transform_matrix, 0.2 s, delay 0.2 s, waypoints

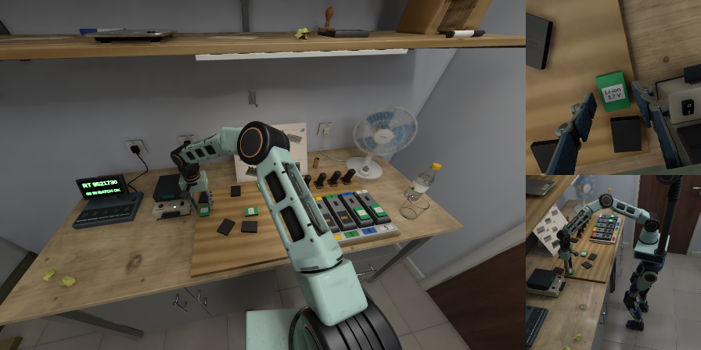R 516 375 67, -1 0 -100, -15 99 0, 56. Base. Camera 3 130 703, 74 -4 -67, -5 -100 0
matrix: -0.989 -0.150 -0.008 0.516 -0.150 0.989 -0.001 0.375 0.008 0.000 -1.000 0.067; gripper: 0.056
base: 0.000 0.000 0.000

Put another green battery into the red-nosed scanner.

matrix: -0.990 -0.144 -0.010 0.516 -0.144 0.990 0.000 0.375 0.010 0.001 -1.000 0.053; gripper: 0.030
